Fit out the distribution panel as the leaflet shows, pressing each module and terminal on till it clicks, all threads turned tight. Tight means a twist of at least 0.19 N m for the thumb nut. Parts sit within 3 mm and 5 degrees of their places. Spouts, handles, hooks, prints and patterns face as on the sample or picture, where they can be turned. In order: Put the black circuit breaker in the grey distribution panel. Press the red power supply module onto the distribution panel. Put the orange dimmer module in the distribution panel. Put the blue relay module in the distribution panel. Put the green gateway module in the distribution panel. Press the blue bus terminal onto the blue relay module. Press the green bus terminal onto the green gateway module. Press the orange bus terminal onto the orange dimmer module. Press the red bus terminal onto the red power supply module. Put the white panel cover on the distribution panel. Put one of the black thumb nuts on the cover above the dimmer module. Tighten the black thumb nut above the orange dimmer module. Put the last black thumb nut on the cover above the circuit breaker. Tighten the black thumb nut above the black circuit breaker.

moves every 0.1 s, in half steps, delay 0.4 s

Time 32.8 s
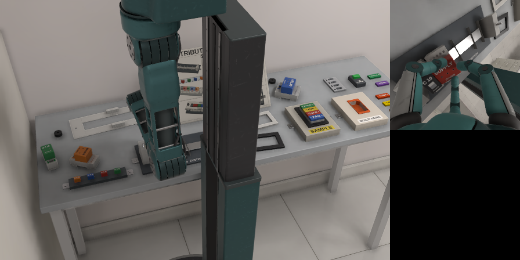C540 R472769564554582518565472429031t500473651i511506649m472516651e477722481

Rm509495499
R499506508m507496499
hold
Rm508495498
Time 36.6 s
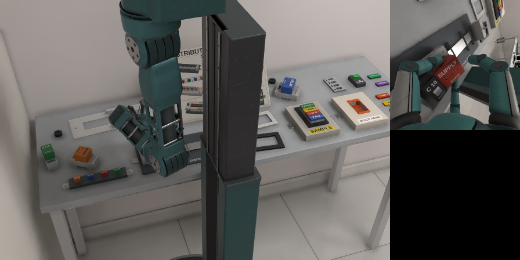C540 R471772564574563522555461426053t500466653i530517653m469518653e477723486

hold
hold
hold
R502490502498500506500
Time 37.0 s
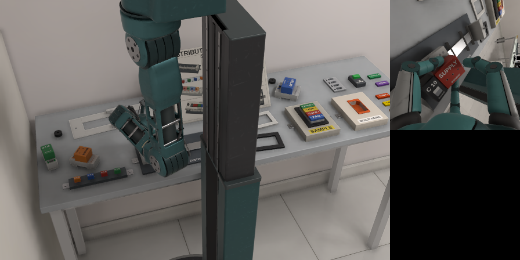C540 R471772564574563522555461426045t500466652i521512650m471517652e477723486

R504478502495500512500
R508468501492502523500
R510464503490502531500
R512464505491502535500
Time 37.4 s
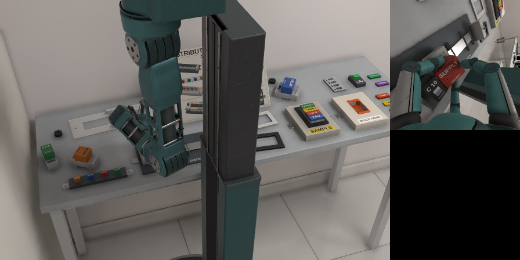C540 R471772564574563522555461426042t500467652i518511649m471517652e477723485

R510472503490500531500
R506484502495500518500
hold
hold
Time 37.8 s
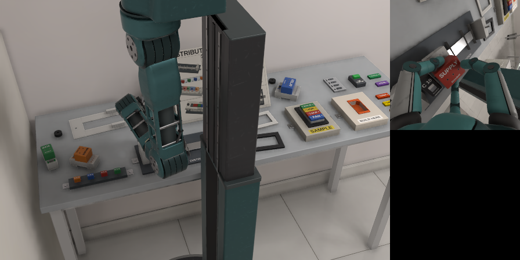C540 R472766565562577517561467428042t500467652i518511649m471517652e477722483

hold
R498488500500498496500
R496478498502498494500
R496474498502496494500
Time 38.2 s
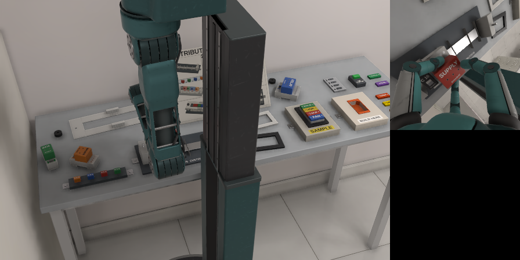C540 R473764565553584515564473428042t500467652i518511649m471517652e476722482

R496478498502498494500
R498486500
hold
R500498500
